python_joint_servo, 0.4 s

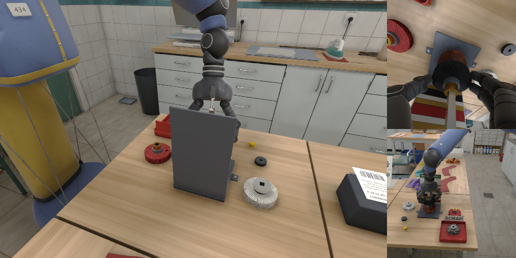R joints 111 16 -136 83 -71 11 141, 898 -258 120, 6 -37 -93, 99 17 -1, 81, tips 0 -53 176, 15 50 178, -15 52 178. Torso joints 699. Camera 951 -726 460, -18 82 -54, 98 22 1
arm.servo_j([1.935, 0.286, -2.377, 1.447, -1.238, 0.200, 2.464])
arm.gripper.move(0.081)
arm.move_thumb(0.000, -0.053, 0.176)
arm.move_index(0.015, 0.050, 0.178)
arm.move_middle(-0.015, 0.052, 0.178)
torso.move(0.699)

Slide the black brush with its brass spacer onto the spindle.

arm.servo_j([1.924, 0.288, -2.376, 1.448, -1.231, 0.186, 2.468])
arm.gripper.move(0.080)
arm.move_thumb(0.000, -0.054, 0.176)
arm.move_index(0.015, 0.051, 0.178)
arm.move_middle(-0.015, 0.053, 0.178)
